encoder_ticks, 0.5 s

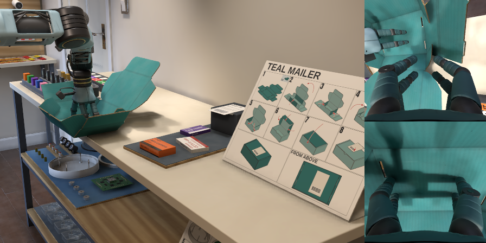R joints 90 -7 -117 71 -80 65 160, 438 85 834, 1 0 -100, -9 100 0, 112, tips 18 -66 131, 19 66 132, -19 66 131, -19 -66 131. L joints 68 57 -63 93 -88 93 119, 490 264 961, -6 -25 -97, 6 97 -25, 30, tips 19 23 131, 19 -23 131, -19 -23 131, -19 23 131. Torso joints 702. Base. Camera 19 -1390 1275, 46 85 -28, 88 -48 -1
3077,1968,719,2851,1133,2782,3870,112,18,-66,131,19,66,132,-19,66,131,-19,-66,131,2818,2699,1327,3101,1051,3111,3407,30,19,23,131,19,-23,131,-19,-23,131,-19,23,131,702,0,0,2048

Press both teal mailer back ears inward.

3063,1963,712,2839,1131,2777,3860,101,18,-61,134,19,56,135,-19,61,133,-19,-58,135,2813,2640,1319,2992,1049,3100,3317,31,19,24,131,19,-24,131,-19,-24,131,-19,24,131,701,0,0,2048
